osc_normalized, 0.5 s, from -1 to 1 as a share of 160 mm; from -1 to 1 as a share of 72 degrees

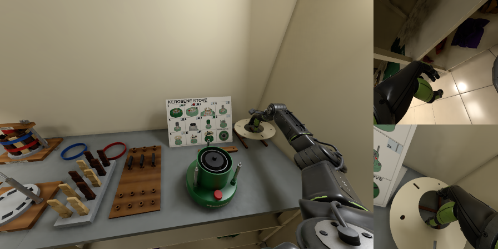R 537 -673 955, 2 1 -100, 88 -48 1, 85, tips 17 7 127, 21 106 124, 4 107 125, -12 105 122, -28 104 102. L 220 324 512, -13 20 -97, -99 6 14, 30, tips 15 -24 124, 23 -69 125, 6 -69 125, -10 -40 66, -21 -39 59. Base. Head -22 35. Camera 103 -36 1439, 76 -31 -57, -38 -93 0

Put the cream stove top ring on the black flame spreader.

[-0.210, 0.107, 0.570, 0.016, -0.018, -0.001, -1.00, 0.000, 0.000, 0.000, 0.000, 0.000, 0.000, 0.001, -0.001, 0.006, -0.006, 0.008, -0.004, 0.000, 0.000, 0.000, -0.002, 0.000, 0.001, 0.000, 0.000, 0.000, 0.36, 0.000, 0.000, 0.000, 0.000, 0.000, 0.000, 0.000, 0.000, 0.000, 0.000, 0.000, 0.000, 0.000, 0.000, 0.000, 0.000, 0.000, 0.000, 0.000, 0.000]
